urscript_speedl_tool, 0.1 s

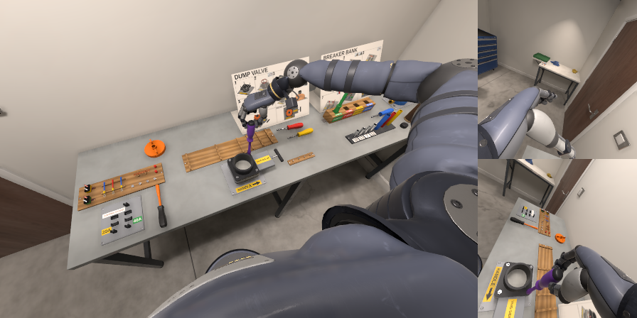R 45 486 461, -7 100 -4, -100 -7 6, 20, tips 15 29 124, 22 65 125, 6 63 125, -11 43 56, -22 42 51. L -506 151 99, -65 54 53, 63 0 78, 96, tips 15 12 123, 21 -106 124, 4 -106 125, -13 -107 122, -28 -104 102. Base. Head -22 57. Camera 1614, 0 84 54, 100 0 0

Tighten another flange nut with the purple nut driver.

speedl(in_tool([0.000, 0.007, 0.000, 0.06, 0.14, -1.80]), a=5) # right
rq_move(242) # right
set_thumb([0.000, 0.000, 0.000]) # right
set_index([0.000, 0.000, 0.000]) # right
set_middle([0.000, 0.000, 0.000]) # right
set_ring([0.000, 0.000, 0.000]) # right
set_little([0.000, 0.000, 0.000]) # right
speedl(in_tool([0.000, 0.000, 0.000, 0.00, 0.00, 0.00]), a=5) # left
rq_move(0) # left
set_thumb([0.000, 0.000, 0.000]) # left
set_index([0.000, 0.000, 0.000]) # left
set_middle([0.000, 0.000, 0.000]) # left
set_ring([0.000, 0.000, 0.000]) # left
set_little([0.000, 0.000, 0.000]) # left
set_base([0.000, 0.000, 0.00])
set_head([0.00, 0.00])
